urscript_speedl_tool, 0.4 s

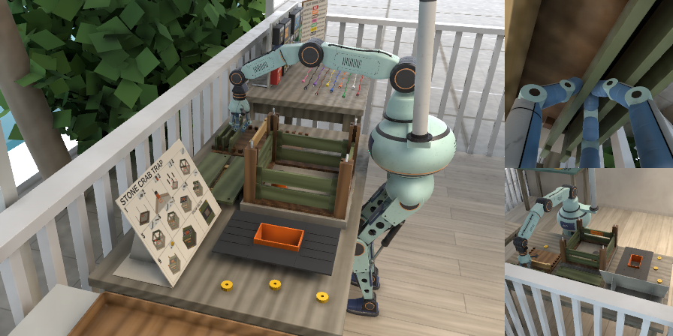R -39 887 2048, 0 100 1, -96 0 28, 7, tips 0 -17 147, 9 6 144, -4 5 146. Base. Camera 951, 1 47 88, 100 -3 0

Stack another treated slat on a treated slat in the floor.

speedl(in_tool([0.000, 0.000, -0.038, 0.00, 0.00, 0.00]), a=5)
rq_move(254)
set_thumb([0.000, 0.013, -0.007])
set_index([-0.012, -0.006, -0.009])
set_middle([0.010, -0.007, -0.008])
set_base([0.000, 0.000, 0.000])
